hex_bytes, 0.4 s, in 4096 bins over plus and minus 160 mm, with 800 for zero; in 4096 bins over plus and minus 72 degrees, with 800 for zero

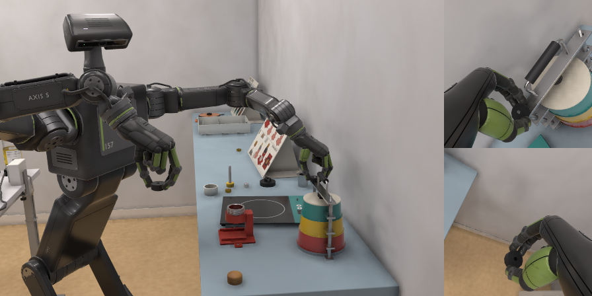R -138 314 922, 1 100 -1, 98 -1 -19, 21, tips 15 28 124, 24 63 126, 6 64 125, -11 43 56, -22 42 51. L 273 473 1396, 1 100 2, -95 0 31, 20, tips 16 -28 124, 24 -61 125, 6 -66 126, -10 -43 56, -22 -42 51. Base. Camera 664, -1 26 97, 100 3 0

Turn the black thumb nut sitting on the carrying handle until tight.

7FA802803800800800F068008008008008008008008008008008008008008008008018158037FE8059DEF197FA7F17F8800800800800800800800800800800800800800800800
